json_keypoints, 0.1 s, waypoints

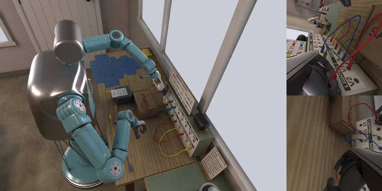R 401 -242 823, 11 -48 -87, 76 61 -24, 13, tips 18 27 107, 17 67 108, 6 44 74. L 634 3 902, 53 3 -85, -5 100 0, 0, tips 16 -36 104, 20 -57 107, 7 -45 63. Base. Camera 216 -792 1800, 22 65 -73, 96 -28 3
{"right": {"points": [387.6, -184.1, 927.2, 388.6, -251.9, 826.7, 413.9, -231.4, 818.8], "thumb": [17.6, 26.8, 106.7], "index": [17.2, 67.0, 107.6], "middle": [6.2, 43.5, 73.9]}, "left": {"points": [570.0, -0.2, 1003.8, 633.2, 13.2, 902.2, 634.3, -6.7, 902.2], "thumb": [15.5, -36.1, 104.5], "index": [19.5, -56.6, 107.4], "middle": [6.6, -45.1, 63.4]}, "base": [0.0, 0.0, 0.000]}

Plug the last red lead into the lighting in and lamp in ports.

{"right": {"points": [388.3, -184.1, 926.8, 389.0, -252.3, 826.6, 414.9, -231.4, 818.4], "thumb": [17.1, 26.2, 107.3], "middle": [6.2, 43.6, 74.1]}, "left": {"points": [581.4, 1.7, 1005.5, 644.9, 15.6, 904.1, 646.1, -5.5, 904.2], "thumb": [17.5, -53.6, 94.9], "index": [21.8, -40.0, 96.4], "middle": [6.6, -45.1, 62.4]}, "base": [-0.4, -0.2, 0.000]}
